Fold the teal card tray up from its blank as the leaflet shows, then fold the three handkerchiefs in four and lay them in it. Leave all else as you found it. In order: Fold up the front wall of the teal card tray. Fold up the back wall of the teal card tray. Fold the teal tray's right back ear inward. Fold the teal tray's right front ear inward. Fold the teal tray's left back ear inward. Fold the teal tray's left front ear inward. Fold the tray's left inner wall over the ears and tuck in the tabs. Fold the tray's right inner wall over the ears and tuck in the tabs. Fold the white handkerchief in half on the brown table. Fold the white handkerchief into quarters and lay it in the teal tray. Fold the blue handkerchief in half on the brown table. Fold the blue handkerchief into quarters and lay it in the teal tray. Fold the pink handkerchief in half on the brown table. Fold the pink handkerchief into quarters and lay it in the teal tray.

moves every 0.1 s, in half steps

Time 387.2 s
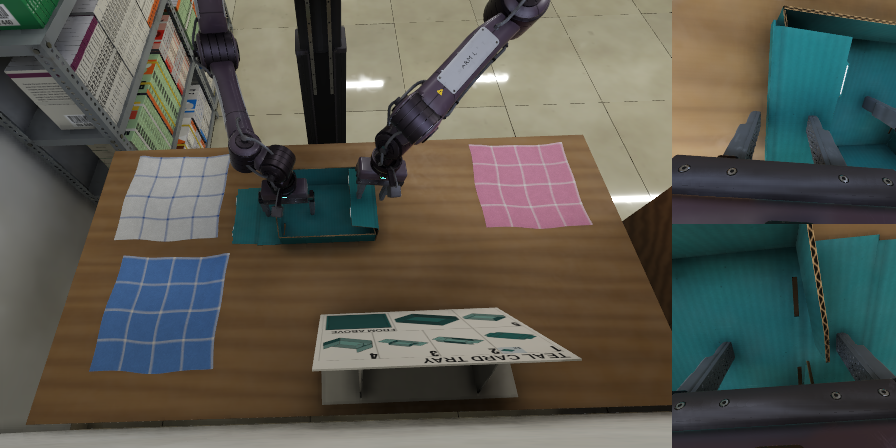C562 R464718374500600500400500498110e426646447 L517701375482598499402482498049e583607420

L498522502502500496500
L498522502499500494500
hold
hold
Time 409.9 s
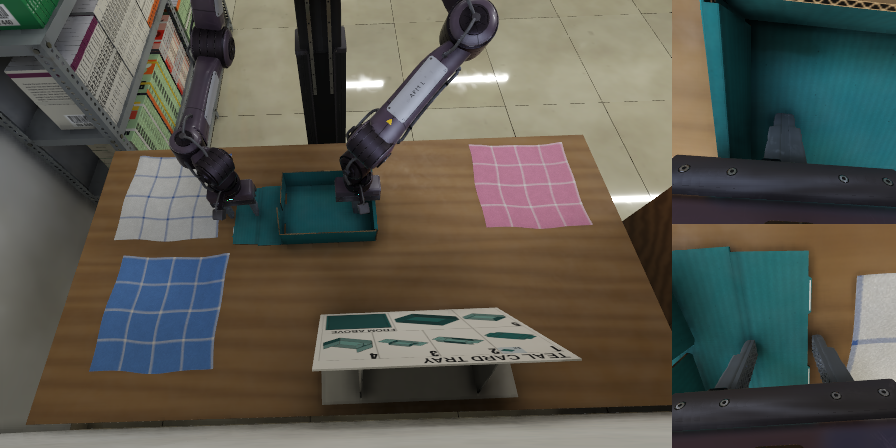C562 R433718373506600501400506495059e421647454 L509718375501600500400501498000e561613413

R504504500
R506502499498498498500
R506502501
R506502501
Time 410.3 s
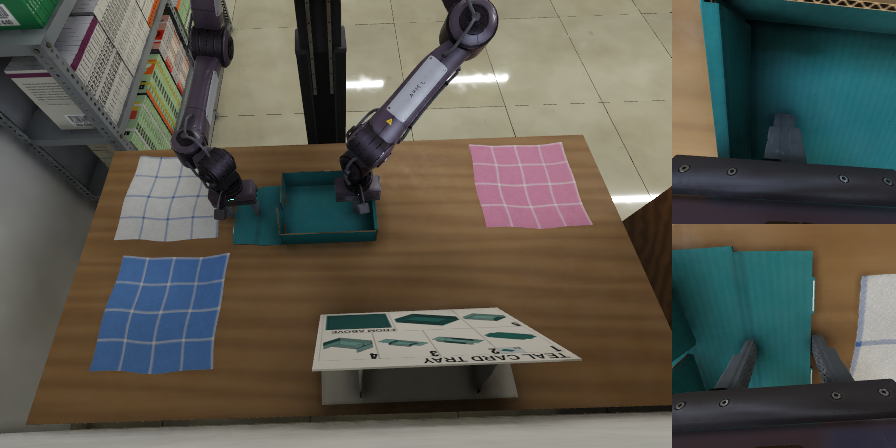C562 R433718373506600500400506494059e421647454 L509718375501600500400501498000e561613413

R508502501
hold
hold
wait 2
R508498501
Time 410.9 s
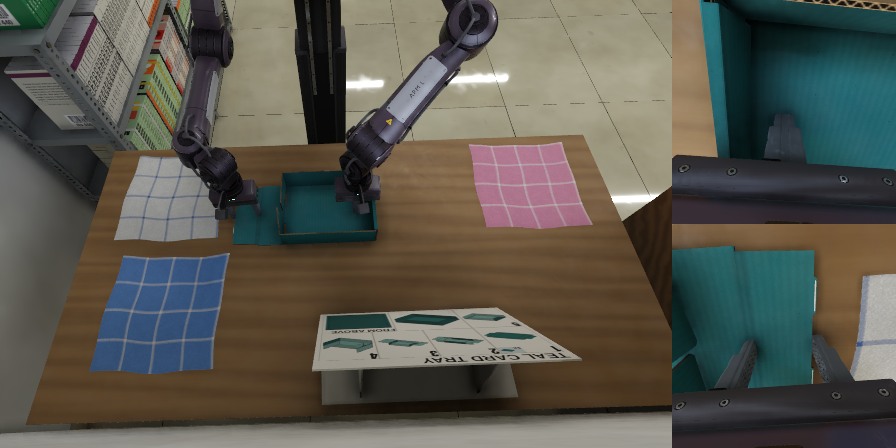C562 R434718373505600500400505494060e421647454 L509718375501600500400501498000e561613413

R508496499500500498500
R506494499492500499500
R506494499482500498500
R506494501478500496500
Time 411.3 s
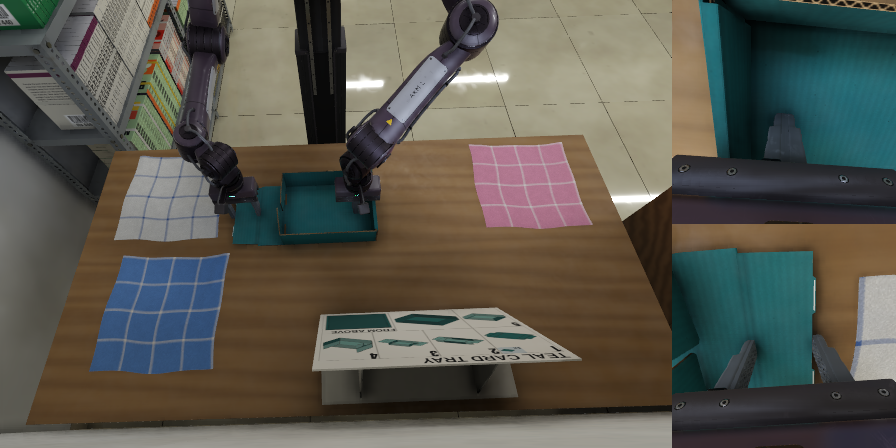C562 R434717373506599491400505495059e418647458 L509718375501600500400501498000e561613413

R506494503476498496500
R506496503476498496500
R508496501480500498500
R508496499488504497500
